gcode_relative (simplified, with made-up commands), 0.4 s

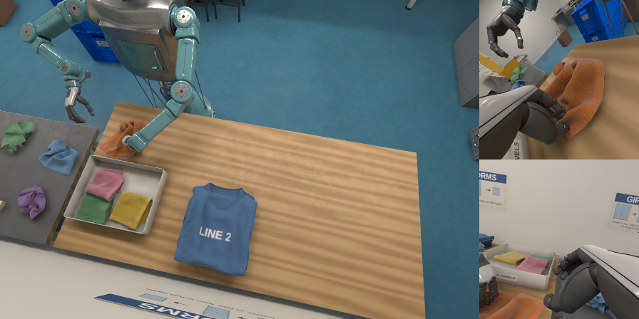R 486 -176 942, 39 52 -76, 92 -22 32, 39, tips 15 20 124, 21 74 125, 4 75 125. L 540 31 796, 0 0 -100, 22 98 0, 1, tips 19 -41 122, 25 -57 125, 4 -58 124. Base. Camera 956 658 1982, -36 -8 -93, -20 98 -1

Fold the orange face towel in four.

T1 G91 G1 X0.0 Y0.0 Z0.0 A0.0 B0.0 C0.0 S39.9
T2 G91 G1 X-2.4 Y-0.6 Z28.6 A0.0 B0.0 C0.0 S0.0
T2 M100 (middle) 0.0 1.0 -0.5
